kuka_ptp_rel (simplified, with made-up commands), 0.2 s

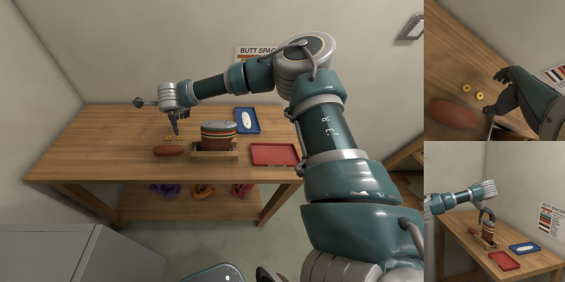R joints 107 23 -119 91 -116 63 -85, 647 -34 915, 1 2 -100, 97 -26 1, 77, tips 15 3 125, 21 92 126, 4 97 125, -12 96 122, -27 87 110. Torso joints 646. Base. Head -18 48. Camera 139 -17 1365, 63 -21 -75, -30 -95 1

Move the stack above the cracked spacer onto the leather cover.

PTP_REL {A1 4.63, A2 1.85, A3 1.08, A4 1.80, A5 3.97, A6 0.85, A7 -3.14}
GRIP(61.1)
SET_thumb({thumb_x 0.0, thumb_y 1.6, thumb_z -0.2})
SET_index({index_x 0.0, index_y -3.2, index_z -0.1})
SET_middle({middle_x 0.0, middle_y -8.3, middle_z 0.0})
SET_ring({ring_x 0.1, ring_y -7.1, ring_z 0.0})
SET_little({little_x 0.1, little_y -1.6, little_z 0.2})
SET_torso({t1 0.9})
